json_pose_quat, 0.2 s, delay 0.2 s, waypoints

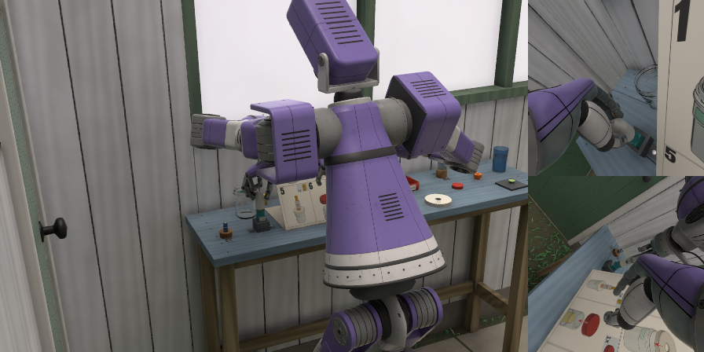R 420 -125 150, 43 -1 -90, 2 100 0, 18, tips 15 23 124, 15 70 125, 6 43 74, -10 40 66. L 479 80 119, 0 0 -100, -51 -86 0, 26, tips 14 -26 124, 25 -66 125, 6 -68 125, -10 -42 56. Base. Camera -1179 708 863, 87 -34 -36, -37 -93 -3
{"right": {"position": [0.420, -0.125, 0.150], "rotation": [0.222, 0.010, 0.975, -0.003], "gripper": 0.018, "thumb": [0.015, 0.023, 0.124], "index": [0.015, 0.070, 0.125], "middle": [0.006, 0.043, 0.074], "ring": [-0.010, 0.040, 0.066]}, "left": {"position": [0.479, 0.080, 0.119], "rotation": [0.001, 0.964, -0.265, 0.003], "gripper": 0.026, "thumb": [0.014, -0.026, 0.124], "index": [0.025, -0.066, 0.125], "middle": [0.006, -0.068, 0.125], "ring": [-0.010, -0.042, 0.056]}, "base": [0.000, 0.000, 0.000]}

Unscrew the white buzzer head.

{"right": {"rotation": [0.221, 0.011, 0.975, -0.002], "thumb": [0.015, 0.024, 0.125]}, "left": {"position": [0.479, 0.081, 0.118], "rotation": [0.001, 0.855, -0.518, 0.001], "gripper": 0.037, "thumb": [0.015, -0.020, 0.124], "index": [0.024, -0.073, 0.125], "middle": [0.006, -0.072, 0.125], "ring": [-0.010, -0.041, 0.062]}}
